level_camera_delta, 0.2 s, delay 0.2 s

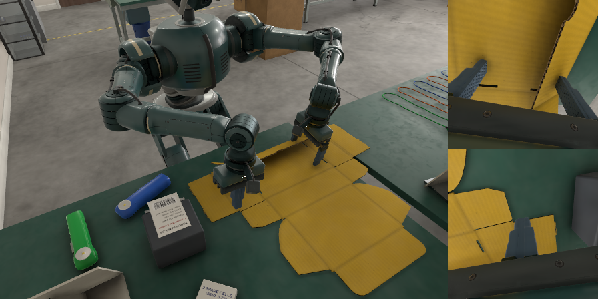R 4 570 482, -7 100 -4, -87 -9 -48, 0. L 228 615 728, -8 99 14, -47 -17 87, 102. Base. Camera 1441, -3 64 77, 100 5 0

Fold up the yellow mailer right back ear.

R501502499500500500501 L502518499495499497498
